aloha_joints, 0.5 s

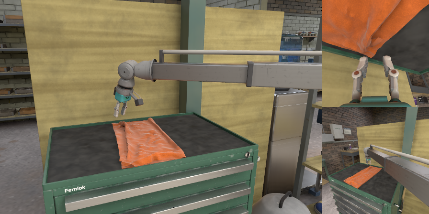R joints -39 303 306 -7 -73 22, 953 709 1028, 31 10 -95, -31 95 0, 26. Torso joints 713. Camera 56 1113 1306, 80 -55 -25, -56 -83 0
[-0.686, 0.303, 0.306, -0.125, -1.267, 0.391, 0.38, 0.713]

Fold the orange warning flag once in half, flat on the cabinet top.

[-0.685, 0.304, 0.307, -0.135, -1.260, 0.404, 0.38, 0.713]
